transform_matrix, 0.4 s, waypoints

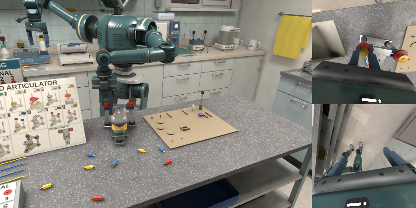R 375 -301 341, 0 0 -100, 0 -100 0, 110. L 495 218 146, -1 0 -100, -49 87 0, 25. Base. Camera 1299 813 600, -83 -35 -43, -40 92 3
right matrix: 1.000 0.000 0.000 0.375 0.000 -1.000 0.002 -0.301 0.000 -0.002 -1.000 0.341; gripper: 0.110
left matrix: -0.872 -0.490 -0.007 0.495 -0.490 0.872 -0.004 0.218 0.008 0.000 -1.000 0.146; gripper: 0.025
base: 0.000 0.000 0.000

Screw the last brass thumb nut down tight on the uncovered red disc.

right matrix: 1.000 0.001 0.000 0.375 0.001 -1.000 0.001 -0.300 0.000 -0.001 -1.000 0.341
left matrix: -0.871 -0.491 -0.007 0.495 -0.491 0.871 -0.004 0.218 0.008 0.000 -1.000 0.146; gripper: 0.036
